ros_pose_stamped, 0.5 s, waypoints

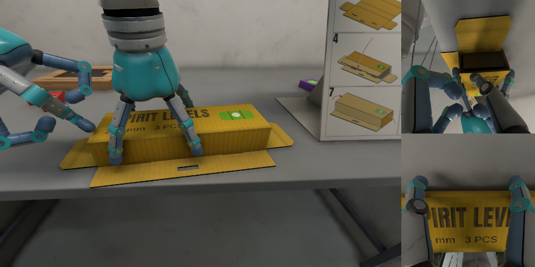R 385 -45 32, 11 -3 -99, -84 -53 -8, 126, tips 0 -79 120, 79 0 120, 0 79 120, -79 0 120. L 378 52 72, -15 -59 -79, 85 33 -40, 19, tips 0 13 129, 19 0 91, 0 -20 91, -19 0 91. Base. Head -21 36. Camera 159 -31 183, 75 -29 -59, -36 -93 0
right_pose: {position: {x: 0.3850, y: -0.0449, z: 0.0325}, orientation: {x: -0.873, y: 0.484, z: -0.057, w: 0.012}}
right_gripper: {position: 0.1261}
right_thumb: {thumb_x: 0.0000, thumb_y: -0.0788, thumb_z: 0.1202}
right_index: {index_x: 0.0791, index_y: 0.0000, index_z: 0.1203}
right_middle: {middle_x: 0.0000, middle_y: 0.0792, middle_z: 0.1199}
right_ring: {ring_x: -0.0793, ring_y: 0.0000, ring_z: 0.1197}
left_pose: {position: {x: 0.3776, y: 0.0519, z: 0.0716}, orientation: {x: 0.490, y: 0.810, z: -0.308, w: 0.097}}
left_gripper: {position: 0.0191}
left_thumb: {thumb_x: 0.0000, thumb_y: 0.0130, thumb_z: 0.1289}
left_index: {index_x: 0.0193, index_y: 0.0000, index_z: 0.0913}
left_middle: {middle_x: 0.0000, middle_y: -0.0195, middle_z: 0.0909}
left_ring: {ring_x: -0.0194, ring_y: 0.0000, ring_z: 0.0910}
base: {forward: 0.0000, left: 0.0000, turn_left: 0.000}
head: {pan: -0.368, tilt: 0.636}

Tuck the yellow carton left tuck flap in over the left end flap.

right_pose: {position: {x: 0.3755, y: -0.0819, z: 0.0296}, orientation: {x: -0.876, y: 0.481, z: -0.034, w: 0.005}}
right_thumb: {thumb_x: 0.0000, thumb_y: -0.0789, thumb_z: 0.1202}
right_index: {index_x: 0.0797, index_y: 0.0000, index_z: 0.1204}
right_middle: {middle_x: 0.0000, middle_y: 0.0791, middle_z: 0.1193}
right_ring: {ring_x: -0.0796, ring_y: 0.0000, ring_z: 0.1195}
left_pose: {position: {x: 0.4068, y: 0.0860, z: 0.0740}, orientation: {x: 0.711, y: 0.645, z: -0.234, w: 0.155}}
left_gripper: {position: 0.0069}
left_thumb: {thumb_x: 0.0000, thumb_y: 0.0001, thumb_z: 0.1230}
left_index: {index_x: 0.0194, index_y: 0.0000, index_z: 0.0913}
left_middle: {middle_x: 0.0000, middle_y: -0.0196, middle_z: 0.0914}
left_ring: {ring_x: -0.0198, ring_y: 0.0000, ring_z: 0.0908}
